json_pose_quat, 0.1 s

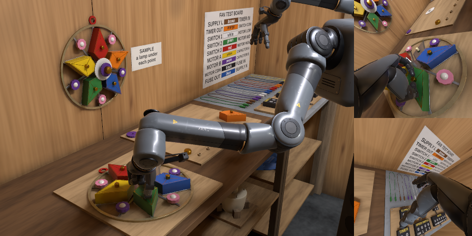R 604 54 343, 0 0 -100, 100 0 0, 96, tips 17 -13 122, 29 106 123, 6 107 125, -18 107 121. L 27 734 47, 4 0 -100, -100 -8 -4, 6, tips 16 -29 107, 25 -59 109, 6 -45 63, -14 -43 56. Base. Camera -774 895 586, 89 -28 -36, -30 -95 0
{"right": {"position": [0.604, 0.054, 0.343], "rotation": [0.000, 0.707, 0.707, 0.000], "gripper": 0.096, "thumb": [0.017, -0.013, 0.122], "index": [0.029, 0.106, 0.123], "middle": [0.006, 0.107, 0.125], "ring": [-0.018, 0.107, 0.121]}, "left": {"position": [0.027, 0.734, 0.047], "rotation": [0.015, -0.735, 0.678, -0.013], "gripper": 0.006, "thumb": [0.016, -0.029, 0.107], "index": [0.025, -0.059, 0.109], "middle": [0.006, -0.045, 0.063], "ring": [-0.014, -0.043, 0.056]}, "base": [0.000, 0.000, 0.000]}

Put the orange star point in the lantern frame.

{"right": {"position": [0.605, 0.053, 0.343]}, "left": {"gripper": 0.012, "thumb": [0.017, -0.027, 0.107], "index": [0.026, -0.065, 0.109], "middle": [0.006, -0.045, 0.069], "ring": [-0.014, -0.040, 0.062]}}
